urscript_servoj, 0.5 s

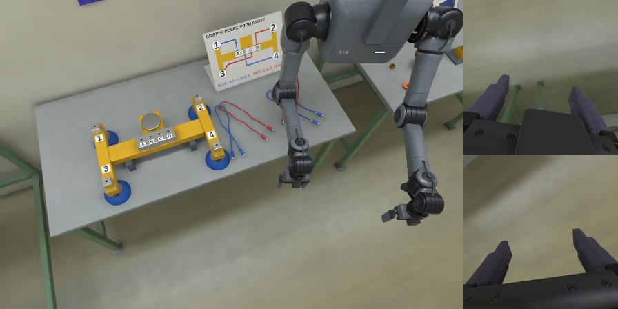R joints 3 0 -5 98 3 -101 2, 450 -218 71, 1 0 -100, 0 100 0, 94. L joints 35 -4 -7 64 4 -99 4, 618 177 137, 0 0 -100, 0 -100 0, 94. Torso joints 534. Base. Camera 911 -497 1335, -43 1 -90, 1 100 1
servoj([0.0523, 0.0071, -0.0866, 1.7141, 0.0472, -1.7577, 0.0401]) # right
rq_move(0) # right
servoj([0.6096, -0.0674, -0.1170, 1.1211, 0.0742, -1.7345, 0.0611]) # left
rq_move(0) # left
set_torso([0.534])
set_base([0.000, 0.000, 0.0000])

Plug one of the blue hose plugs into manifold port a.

servoj([-0.1277, 0.1913, -0.2284, 1.9016, 0.1010, -1.5073, 0.1944]) # right
rq_move(100) # right
set_base([0.000, 0.000, 0.0002])
